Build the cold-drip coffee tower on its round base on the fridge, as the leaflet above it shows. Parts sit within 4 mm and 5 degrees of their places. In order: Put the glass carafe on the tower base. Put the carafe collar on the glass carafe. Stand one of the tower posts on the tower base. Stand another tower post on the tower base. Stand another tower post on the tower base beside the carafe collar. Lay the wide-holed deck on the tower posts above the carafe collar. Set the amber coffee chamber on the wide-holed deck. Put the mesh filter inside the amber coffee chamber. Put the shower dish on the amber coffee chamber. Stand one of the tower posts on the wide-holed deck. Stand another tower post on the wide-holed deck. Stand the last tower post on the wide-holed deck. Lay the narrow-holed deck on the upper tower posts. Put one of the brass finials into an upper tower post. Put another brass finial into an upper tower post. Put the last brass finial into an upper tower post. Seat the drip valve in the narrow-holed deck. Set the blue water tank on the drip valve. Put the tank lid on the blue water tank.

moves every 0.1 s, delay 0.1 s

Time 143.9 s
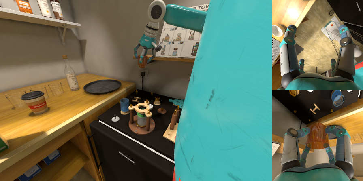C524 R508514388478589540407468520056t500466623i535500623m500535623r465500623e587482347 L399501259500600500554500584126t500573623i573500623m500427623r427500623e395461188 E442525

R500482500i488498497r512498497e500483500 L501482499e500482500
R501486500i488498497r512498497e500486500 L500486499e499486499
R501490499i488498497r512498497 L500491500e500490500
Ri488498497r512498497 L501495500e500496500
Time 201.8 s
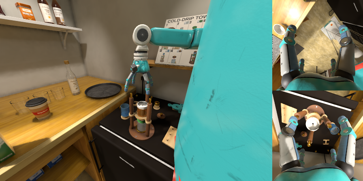C524 R505542354499600499454500589126t500429623i572500623m500572623r429500623e578489351 L399503259500600500554500584126t500573623i573500623m500427623r427500623e395462188 E442525

R545514512500506499500t500499500r499500500e537504477
R542522509500507499500e531512477
R538531508500507499500t500501500
R534537508500507499500
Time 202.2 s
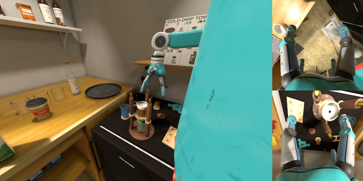C524 R525549359499600499464500593126t500427623i573500623m500572623r427500623e595487342 L399503259500600500554500584126t500573623i573500623m500427623r427500623e395462188 E442525

R531540509501507500500
R529543509501506500500
R527544510500506500500
R526543511500507500500
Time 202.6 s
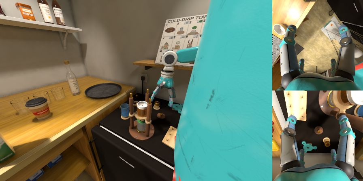C524 R539566363499600500473500596126t500427623i573500623m500572623r427500623e602494334 L399503259500600500554500584126t500573623i573500623m500427623r427500623e395462188 E442525

R526541512501507499500
R525538512501506499500
R522530512500505500500
R519521511500504500500
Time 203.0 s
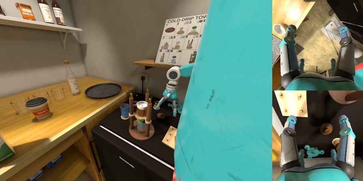C524 R550585369500600500483500599126t500427623i573500623m500572623r427500623e603503329 L399503259500600500554500584126t500573623i573500623m500427623r427500623e395462188 E442525

R511511506500503500500
hold
hold
hold
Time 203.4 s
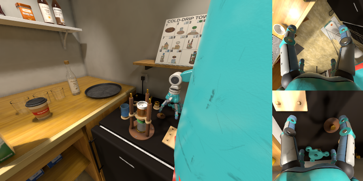C524 R555591372500600499488501599126t500427623i573500623m500572623r427500623e603506328 L399503259500600500554500584126t500573623i573500623m500427623r427500623e395462188 E442525

hold
R500499500e500515490
Re498530480
Re495535477
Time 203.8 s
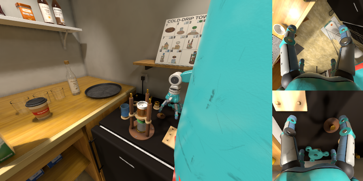C524 R555591372500600499488500599126t500427623i573500623m500572623r427500623e603508326 L399503259500600500554500584126t500573623i573500623m500427623r427500623e395462188 E442525

Re491534478
Re487534478
Re484533479
Re481532480
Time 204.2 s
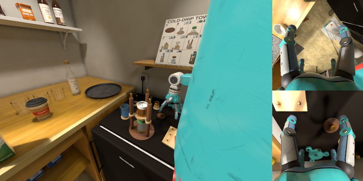C524 R555591372499600500488500599126t500427623i573500623m500572623r427500623e599524316 L399503259500600500554500584126t500573623i573500623m500427623r427500623e395462188 E442525

Re477530481
Re474527483
Re472525485
R500499499e473522487
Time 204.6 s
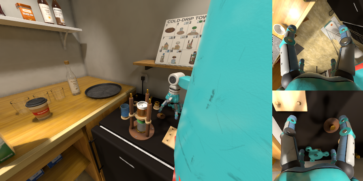C524 R555592372499600500488500599126t500427623i573500623m500572623r427500623e589537308 L399503259500600500554500584126t500573623i573500623m500427623r427500623e395462188 E442525

R500499499e483513492
hold
hold
R507504505
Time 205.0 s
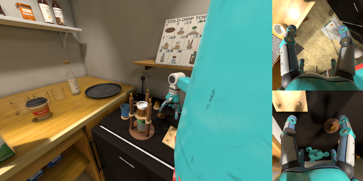C524 R555591372500600500488500599126t500427623i573500623m500572623r427500623e582543305 L399503259500600500554500584126t500573623i573500623m500427623r427500623e395462188 E442525

R514509511500501500500
R522510518500503500500
R529510525500505500500
R534509529500506500500
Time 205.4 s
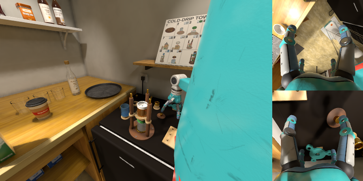C524 R562596378500600500491500600126t500427623i573500623m500572623r427500623e582541308 L399503259500600500554500584126t500573623i573500623m500427623r427500623e395462188 E442525

R535507530501506500500
R531506528501505500500
R525506524500504500500
R518504519500503500500
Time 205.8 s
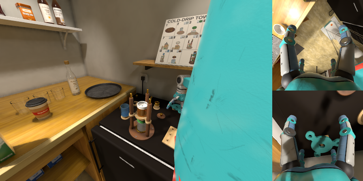C524 R576599391500600500499500600126t500427623i573500623m500572623r427500623e582536318 L399503259500600500554500584126t500573623i573500623m500427623r427500623e395462188 E442525

R511502514
R505501507
R502499502
hold
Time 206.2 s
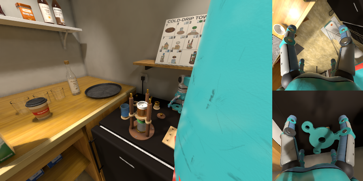C524 R580601396500600499501501600126t500427623i573500623m500572623r427500623e580532325 L399503259500600500554500584126t500573623i573500623m500427623r427500623e395462188 E442525

hold
R500502501500501500500
R500506502
R500506501
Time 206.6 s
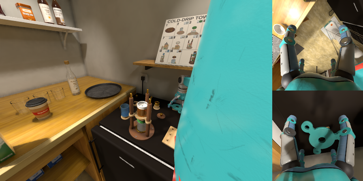C524 R580602396500600500502500600126t500427623i573500623m500572623r427500623e579531326 L399503259500600500554500584126t500573623i573500623m500427623r427500623e395462188 E442525

R500505500
R501505500
R501505500
R500503500
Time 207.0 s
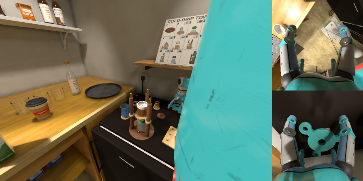C524 R580605397500600499502501600126t500427623i573500623m500572623r427500623e578531327 L399503259500600500554500584126t500573623i573500623m500427623r427500623e395462188 E442525

hold
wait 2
Rt500508500i491500500m500491500r509500500
Rt500512500i488500500m500487500r512500500
Rt500511500i489500500m500488500r511500500
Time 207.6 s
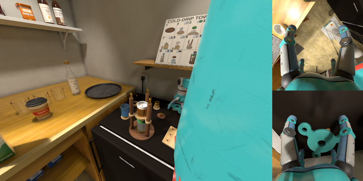C524 R580605397500600500502500600126t500429624i571500624m500570623r429500624e577531328 L399503259500600500554500584126t500573623i573500623m500427623r427500623e395462188 E442525

Rt500509499i490500499m500489499r510500499
Rt500501500i490500500m500501500r511500500
Rt500494500i489500500r511500500
Ri488500500r512500500
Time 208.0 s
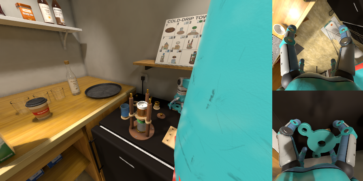C524 R580605397500600500502500600109t500438623i556500623m500561622r444500623e577531327 L399503259500600500554500584126t500573623i573500623m500427623r427500623e395462188 E442525

Ri489500500r511500500
Ri489500500r512500500
Ri488500500r512500500
Rt500501500i491500500m500499500r508500500
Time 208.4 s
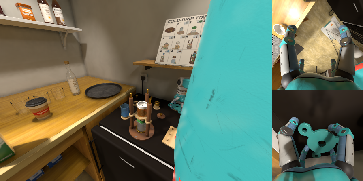C524 R580605397500600500502500600117t500432623i543500623m500563623r457500623e577531328 L399503259500600500554500584126t500573623i573500623m500427623r427500623e395462188 E442525

Rt500512501i494500499m500491502r506500499
Rt500517501i488500497m500484502r512500497
Rt500518501i483500496m500479502r517500496
Rt500513501i483500496m500479501r517500496
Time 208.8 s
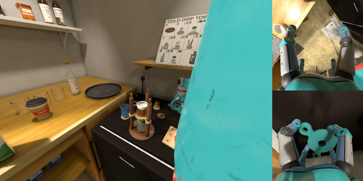C524 R580605397500600500502500600108t500440624i541500624m500561624r460500623e577531328 L399503259500600500554500584126t500573623i573500623m500427623r427500623e395462188 E442525

Ri483500496m500478501
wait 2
R500493498
R498487495
R493486489
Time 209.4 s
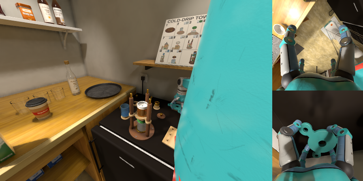C524 R580604396500600500502500600107t500440624i540500623m500561624r460500623e578531327 L399503259500600500554500584126t500573623i573500623m500427623r427500623e395462188 E442525

R487488482500499500500
R480488474500497500500i483501496m500479501r516501496
R475489466500495500500i483502496r516502496
R472489462500493500500i484502496r516502496
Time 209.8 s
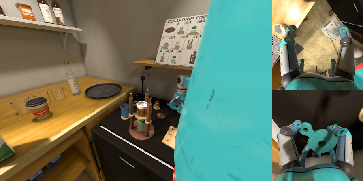C524 R573598387500600500499500600107t500440624i540500623m500561623r460500623e583538314 L399503259500600500554500584126t500573623i573500623m500427623r427500623e395462188 E442525

R471486462500493500500i483502496r516502496
R471481464500493501500i483502496r516502496
R472475467500493501500i484502496r516502496
R474469471500493500500i484502496r516502496
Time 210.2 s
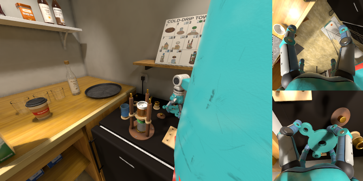C524 R562593372500600500489500599107t500441624i540500623m500561623r461500623e585541304 L399503259500600500554500584126t500573623i573500623m500427623r427500623e395462188 E442525

R477464474499492500500i484503496r516503496e506498495
R478460477499493500500i484503497r516503497e516488505
R479458479500493500500i484503497r516503497e524479515
R479458481500493501500i484503497r516503497e524475522
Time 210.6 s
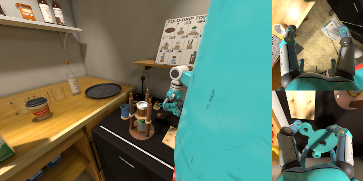C524 R551578361500600500478500598107t500441624i540500623m500561623r461500623e589540301 L399503259500600500554500584126t500573623i573500623m500427623r427500623e395462188 E442525

R478458482499493501500i483503496r516503496e519472528
R476458483499493500500i483503496r516503496e514469534
R474459484500493500500i483504496r516504496e508466539
R470461486500492501500i483504496r516504496e500464543
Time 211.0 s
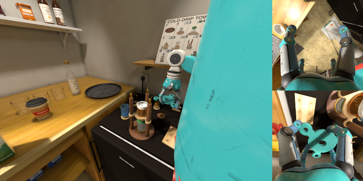C524 R541560352500600501468500595107t500441624i540500623m500561623r461500623e597528313 L399503259500600500554500584126t500573623i573500623m500427623r427500623e395462188 E442525

R465465489499492501500t500511501i483504496r516504496e491462547
R462473493499493500500i483504497r516504497e482464547
R461481496500493500500i483504497r516504497e476467543
R463489498500494501500i483504497r516504497e474471536
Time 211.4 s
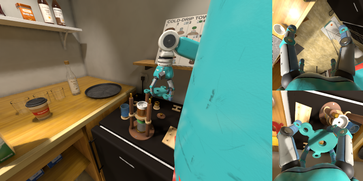C524 R526546347501600500457500590107t500441624i540500623m500561623r461500623e594512332 L399503259500600500554500584126t500573623i573500623m500427623r427500623e395462188 E442525

R466495499499496501500i483504496r516504496e474476529
R473499500i484504496r516504496e478481521
R482500501500500501500i484504496r516504496e485486513
R491499501i484504496r516504496e493491507
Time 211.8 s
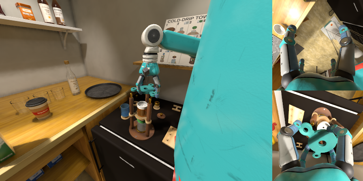C524 R511544346501600500451501587107t500441624i540500623m500561623r461500623e583501346 L399503259500600500554500584126t500573623i573500623m500427623r427500623e395462188 E442525

R498498500i484504496r516504496e498497502
Ri484504496r516504496
Rt500510501i484505497r516505497
Ri484505497m500480501r516505497
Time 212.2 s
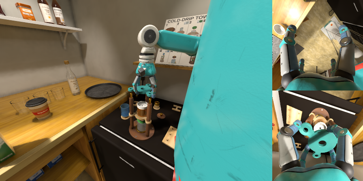C524 R509544346500600500451500587107t500441624i540500623m500561623r461500623e581499347 L399503259500600500554500584126t500573623i573500623m500427623r427500623e395462188 E442525

R500500499i483505497r516505497
R501501498500499500500i483505496r516505496
R501502498i483505496m501479501r516505496
R501503498500499500500i483505496r516505496
